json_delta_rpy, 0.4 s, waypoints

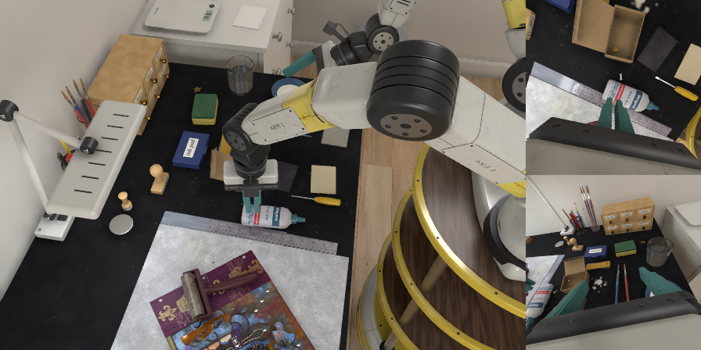R 608 -231 153, 77 16 -62, 20 -98 0, 110. L 644 91 75, 0 0 -100, -98 -21 0, 8. Camera 508 679 993, 11 -59 -80, -98 -18 -1

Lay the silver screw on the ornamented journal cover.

{"right": {"position": {"x": 0.1, "y": -0.3, "z": -0.1}, "rotation": {"roll": -0.1, "pitch": 0.0, "yaw": 0.0}}, "left": {"position": {"x": 3.0, "y": -62.0, "z": -21.5}, "rotation": {"roll": 0.1, "pitch": -0.3, "yaw": 0.9}, "grip": 0.18}}
